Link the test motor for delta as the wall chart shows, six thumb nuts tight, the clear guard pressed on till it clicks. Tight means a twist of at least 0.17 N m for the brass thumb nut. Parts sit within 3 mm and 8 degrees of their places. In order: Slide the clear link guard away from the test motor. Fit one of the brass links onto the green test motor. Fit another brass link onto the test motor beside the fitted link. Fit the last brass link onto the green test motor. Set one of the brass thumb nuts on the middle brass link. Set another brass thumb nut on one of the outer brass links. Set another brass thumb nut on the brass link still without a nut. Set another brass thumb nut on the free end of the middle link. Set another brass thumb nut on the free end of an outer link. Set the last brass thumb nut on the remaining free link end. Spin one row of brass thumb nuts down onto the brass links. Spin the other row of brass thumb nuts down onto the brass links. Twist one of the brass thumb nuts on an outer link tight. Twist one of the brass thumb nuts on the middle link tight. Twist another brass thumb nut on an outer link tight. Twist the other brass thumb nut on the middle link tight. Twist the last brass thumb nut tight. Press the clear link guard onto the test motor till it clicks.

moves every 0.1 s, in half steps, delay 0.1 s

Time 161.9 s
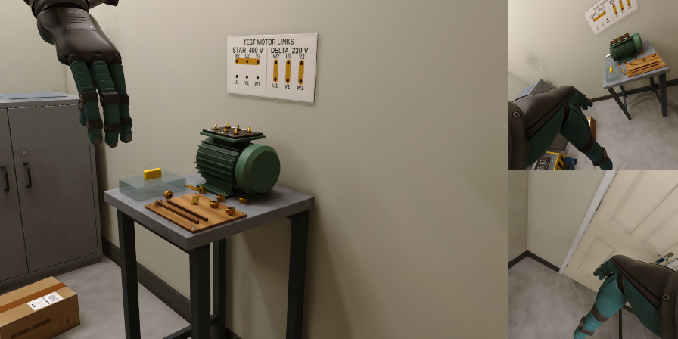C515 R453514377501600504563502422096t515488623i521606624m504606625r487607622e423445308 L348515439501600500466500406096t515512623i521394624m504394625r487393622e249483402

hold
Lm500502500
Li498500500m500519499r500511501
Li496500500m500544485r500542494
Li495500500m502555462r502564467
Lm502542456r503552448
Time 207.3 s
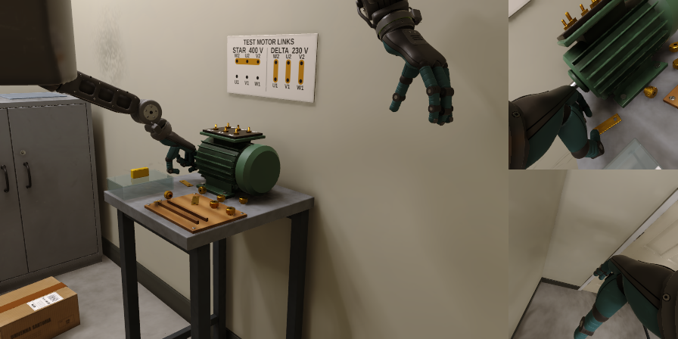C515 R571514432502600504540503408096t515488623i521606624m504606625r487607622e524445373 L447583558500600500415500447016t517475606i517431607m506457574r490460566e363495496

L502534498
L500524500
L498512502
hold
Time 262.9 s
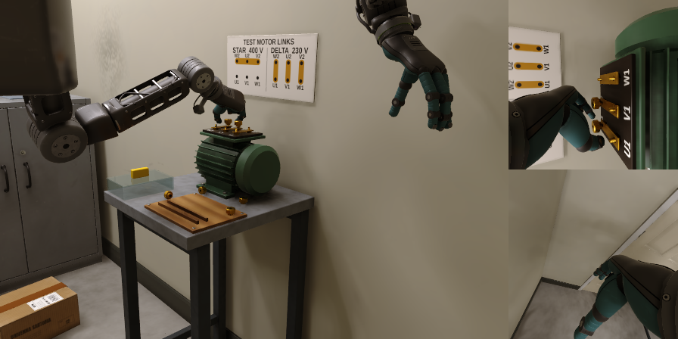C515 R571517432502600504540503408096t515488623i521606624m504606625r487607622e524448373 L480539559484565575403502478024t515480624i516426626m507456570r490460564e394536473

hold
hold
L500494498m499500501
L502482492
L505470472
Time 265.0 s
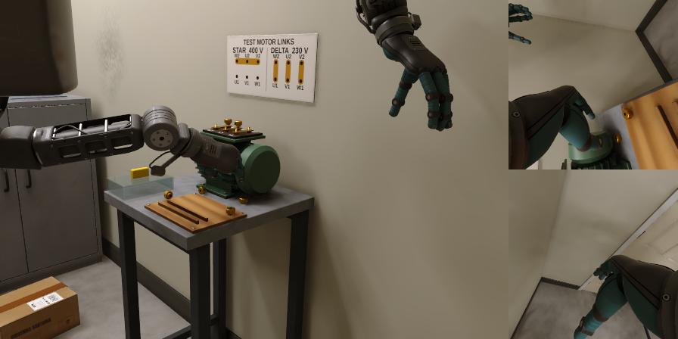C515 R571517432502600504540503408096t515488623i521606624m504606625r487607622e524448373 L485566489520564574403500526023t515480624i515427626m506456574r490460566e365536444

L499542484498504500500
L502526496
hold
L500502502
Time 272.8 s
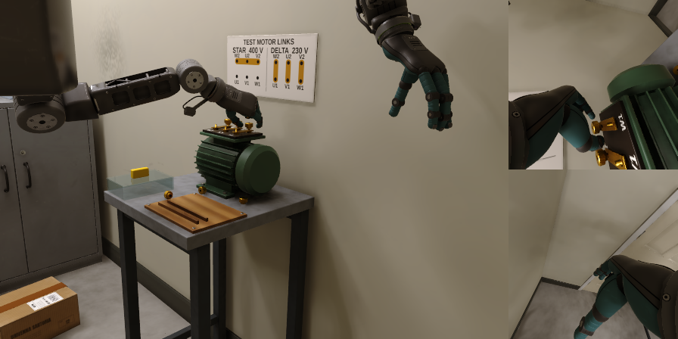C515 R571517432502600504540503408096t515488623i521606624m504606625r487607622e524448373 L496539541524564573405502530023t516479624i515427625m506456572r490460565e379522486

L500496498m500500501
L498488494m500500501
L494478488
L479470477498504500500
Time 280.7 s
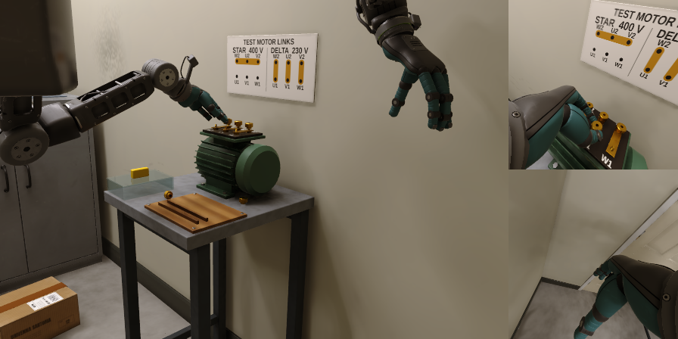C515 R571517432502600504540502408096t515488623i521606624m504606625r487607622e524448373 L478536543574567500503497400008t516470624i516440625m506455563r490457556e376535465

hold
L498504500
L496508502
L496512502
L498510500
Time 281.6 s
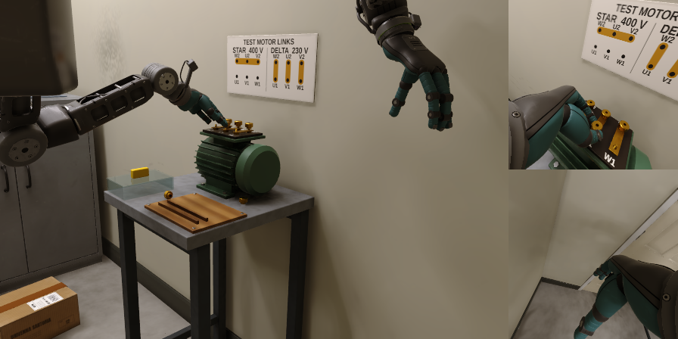C515 R571517432502600504540502408096t515488623i521606624m504606625r487607622e524448373 L478539543574567500503497400008t517470624i516440625m506455563r490457556e376536463

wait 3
Lt501491498i501508498
Lt501500500i500501500
Lt500502500i500498500
Lt500504500i500496500
L500502498t500509500i500489500m500500502r500501502
Lt499508500i499489500m500500504r500501505
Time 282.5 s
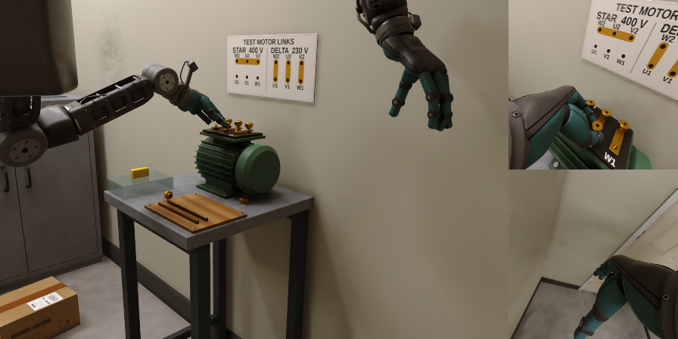C515 R571517432502600504540503408096t515488623i521606624m504606625r487607622e524448373 L478539543574567500503497400012t516473625i516437625m506455563r490457556e376536463

L500500500t499505500i499493500m500500506r500503506
Lt499501500m500500506r500502506
Lm500500506r500501505
Lm500501505
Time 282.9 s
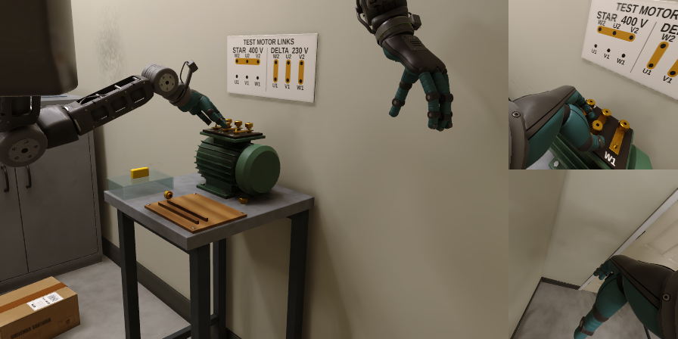C515 R571517432502600504540502408096t515488623i521606624m504606625r487607622e524448373 L478539543574567500503497400024t516480625i515427626m506455569r490460562e376536463

hold
Lr500500501
L498494500
L492484498
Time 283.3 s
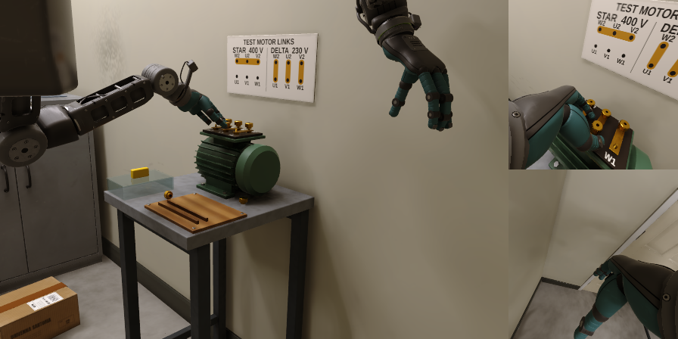C515 R571517432502600504540502408096t515488623i521606624m504606625r487607622e524448373 L478539543574567500503497400023t515480625i515427626m506456574r490460566e376536463

L482476493498498500500
L467474481496496502500e476492493
L461488463492492506500e473496479
L462510445486484511500e483506463
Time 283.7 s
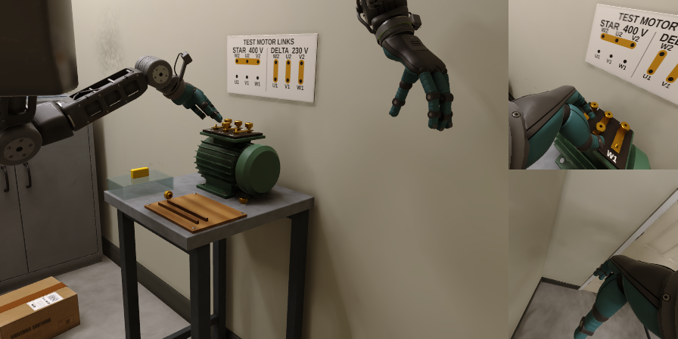C515 R571517432502600504540503408096t515488623i521606624m504606625r487607622e524448373 L473535540573568500505495400023t515480625i515427626m506456574r490460566e373535463

L474530435482476513500
L490544434482472513500
L504552440487470515500
L514556443493470514500
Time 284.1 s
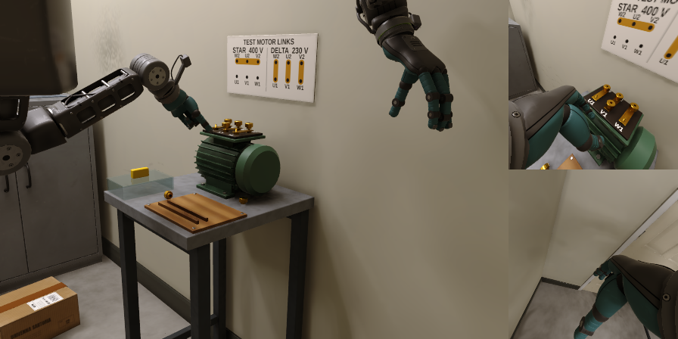C515 R571517432502600504540502408096t515488623i521606624m504606625r487607622e524448373 L468542527567574504523485404023t515480625i515427626m506456574r490460566e372538453

L520558447496468512500e536522457
L526562451500466510500e537518463
L532566455508466508500e527512481
L538568457514468503500e525510485
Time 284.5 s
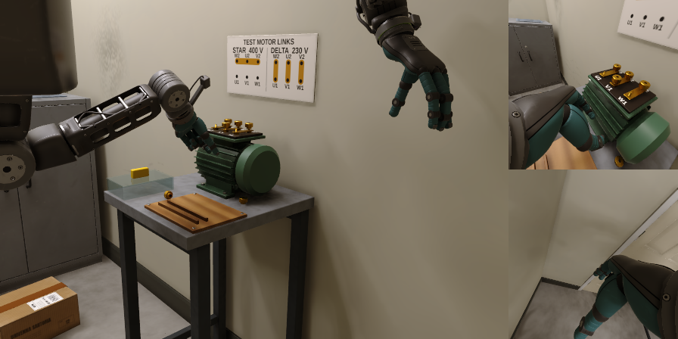C515 R571517432502600504540502408096t515488623i521606624m504606625r487607622e524448373 L472555517558580518547486413023t515480625i515427626m506456574r490460566e380542444

L541570462518472499500e526508497
L547574466520474495500e528506509
L547572476522478493500e533504517
L544564486518486493500e538506507
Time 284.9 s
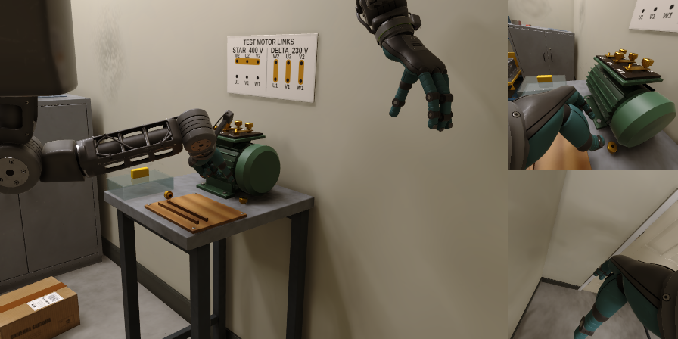C515 R571517432502600504540502408096t515488623i521606624m504606625r487607622e524448373 L481570510552575540564497423023t515480625i515427626m506456574r490460566e386544444

L536548497510492496500e536506499
L524532503
L512518506
L504508504500500500500
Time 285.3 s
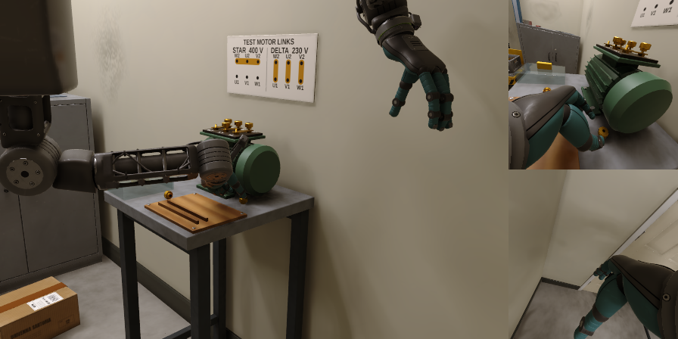C515 R571517432502600504540502408096t515488623i521606624m504606625r487607622e524448373 L488579510552571548568500427023t515480625i515427626m506456574r490460566e393545444

hold
L500502500
hold
L500500502
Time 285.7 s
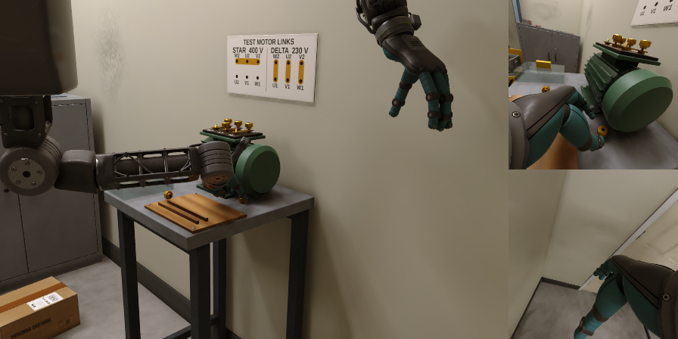C515 R571517432502600504540502408096t515488623i521606624m504606625r487607622e524448373 L488580510552571548568500427023t515480625i515427626m506456574r490460566e394545444

hold
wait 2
L510510508t500494500i500505500
L521520515e517500521
L521520515t500494500i500506500e517498525
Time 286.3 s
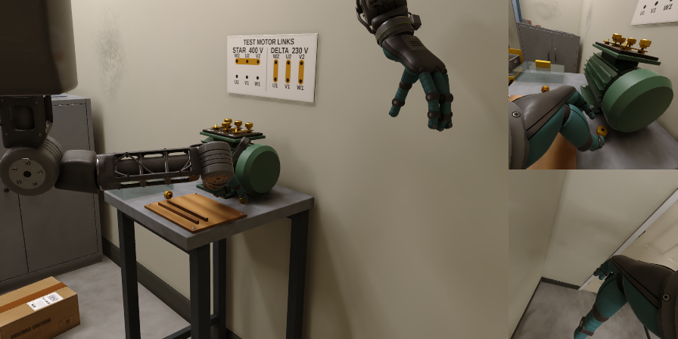C515 R571517432502600504540503408096t515488623i521606624m504606625r487607622e524448373 L489581511552571548568500427022t515479625i515428626m506456574r490460566e395545445

L512514512t500495500i500506500
L504508506t500495500i500506500
Lt499495500i500506500
L500500500t499495500i500506500
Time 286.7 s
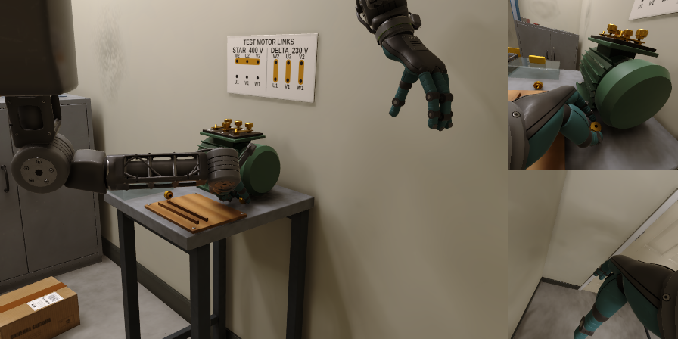C515 R571517432502600504540502408096t515488623i521606624m504606625r487607622e524448373 L492584513552571548568500427010t516471625i515436626m507456574r490460566e398545448

Lt500496499i501505499
Lt501490497i502511496m500500498r500499498
Lt502484494i503516493m500500497r500500497
L500496498t502483494i502516494m500500497
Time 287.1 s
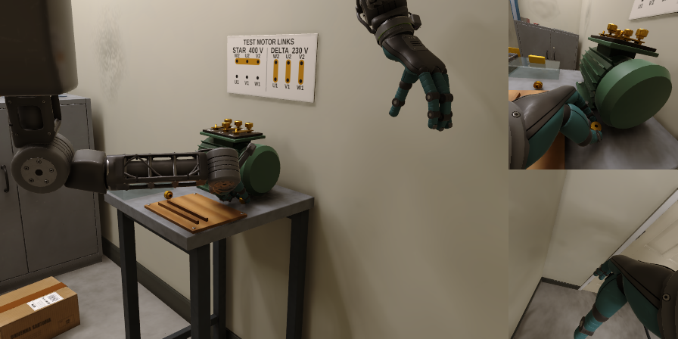C515 R571517432502600504540503408096t515488623i521606624m504606625r487607622e524448373 L492584513552571548568500427008t515470625i516438626m507456573r490460566e398545448

L498490498t502481494i502517494m500500497r500500497
L492482492m500500497r500500497
L485478487m500500497
L479474483t502483494m500500497r500500497
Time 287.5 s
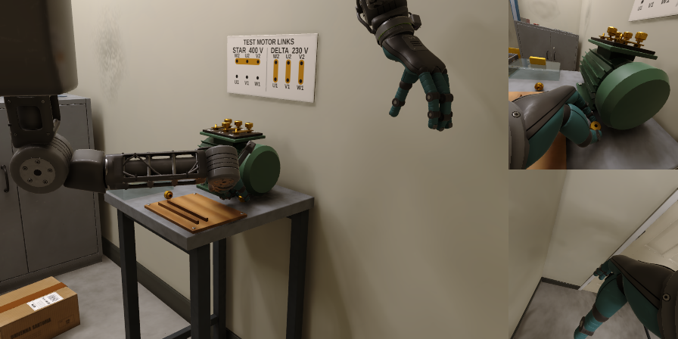C515 R571517432502600504540503408096t515488623i521606624m504606625r487607622e524448373 L491582512552571548568500427007t515469624i515438625m507456570r490460562e397545448

L479474483
L486482489i503518494m500500497r500499497
hold
Lt502483495m500500497r500499498
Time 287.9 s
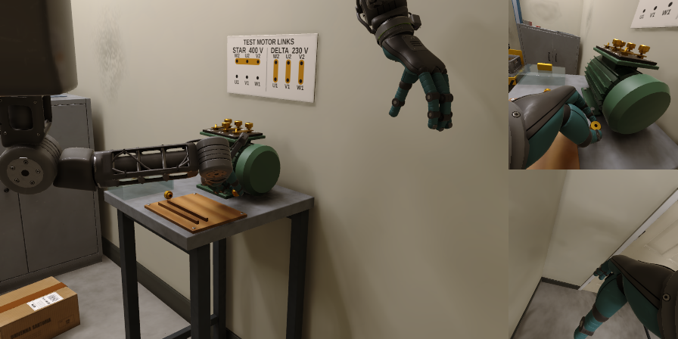C515 R571517432502600504540503408096t515488623i521606624m504606625r487607622e524448373 L487577509552571548568500427007t515469624i515438625m507456566r490459558e392545446

hold
L500500498
Lm500499499r500499499
hold
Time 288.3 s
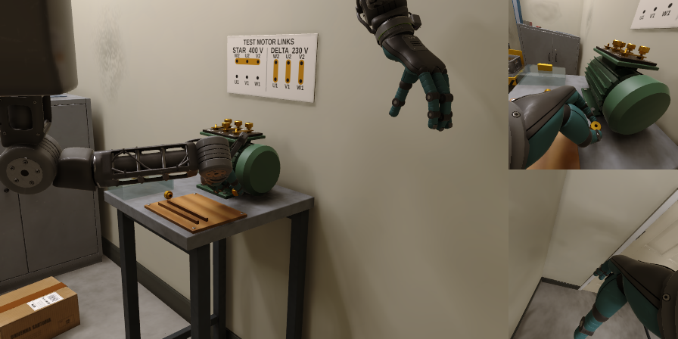C515 R571517432502600504540503408096t515488623i521606624m504606625r487607622e524448373 L487577509552571548568500427007t515469624i515439625m507456564r490458557e392545446

hold
L492486496
L484468495
L476446499500502500500e474494509
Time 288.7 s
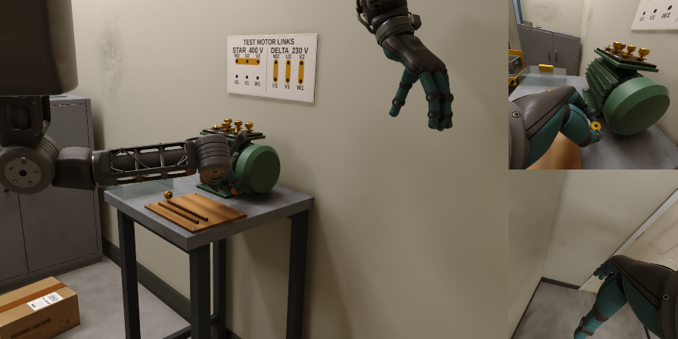C515 R571517432502600504540502408096t515488623i521606624m504606625r487607622e524448373 L486575508552571548568500427007t515469624i515439625m507455563r490457556e392545446

L472428509e473492517
L471416523502508502500e469490525
L471410535502514502500e467486533
L474410545500516502500e468482541
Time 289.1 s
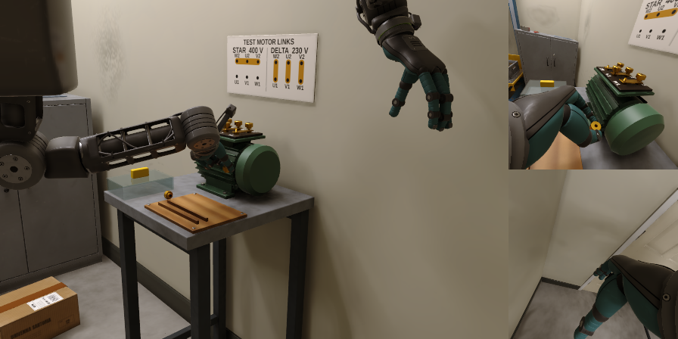C515 R571517432502600504540503408096t515488623i521606624m504606625r487607622e524448373 L481559511553571546565501424007t515469624i515439625m507455563r490457556e386543448

L474414553500518504500e470478547
L476418561502520504500e472476551
L479424567502520502500e472474553
L481432575502520502500e476470555
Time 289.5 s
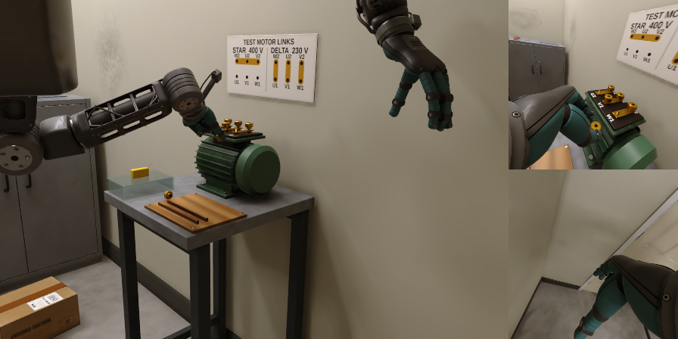C515 R571517432502600504540503408096t515488623i521606624m504606625r487607622e524448373 L475541522558572539554503416007t515469624i515439625m507455563r490457556e379539458

L481440583502520504500e478468553
L483458591502518502500e482468549
L486476593502514502500e488472543
L489502580502508502500e493480528
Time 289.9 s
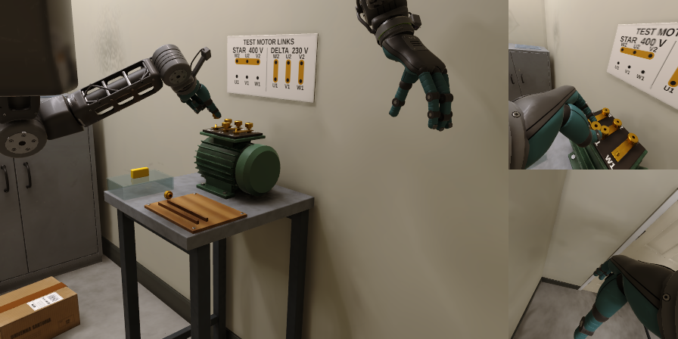C515 R571517432502600504540503408096t515488623i521606624m504606625r487607622e524448373 L472531540561573531541505409007t515469624i515439625m507455563r490457556e375532469

L494520560502504500500e499490514
L499528534e498498502
L499526514
L500516502
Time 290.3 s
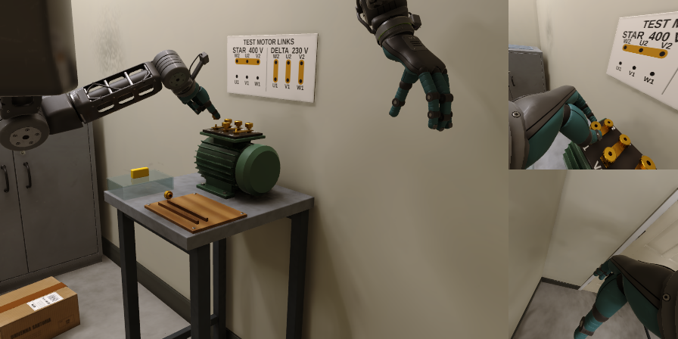C515 R571517432502600504540503408096t515488623i521606624m504606625r487607622e524448373 L471534551562572530538506408007t515469624i515439625m507455563r490457556e374530473

L500508500
hold
hold
hold
L498504498494500498500
